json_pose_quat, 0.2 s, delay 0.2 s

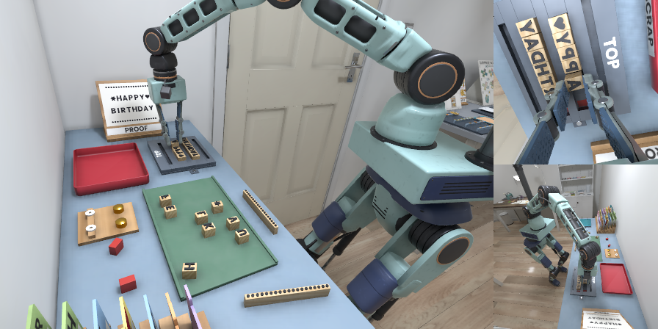R 586 -288 53, -8 -2 -100, 95 29 -8, 23. Base. Camera 546 547 427, -21 -85 -48, -98 19 9
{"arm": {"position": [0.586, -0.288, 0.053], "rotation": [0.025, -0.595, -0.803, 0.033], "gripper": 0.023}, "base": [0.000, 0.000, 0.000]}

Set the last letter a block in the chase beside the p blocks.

{"arm": {"position": [0.586, -0.286, 0.048], "rotation": [0.018, -0.595, -0.803, 0.019], "gripper": 0.013}}
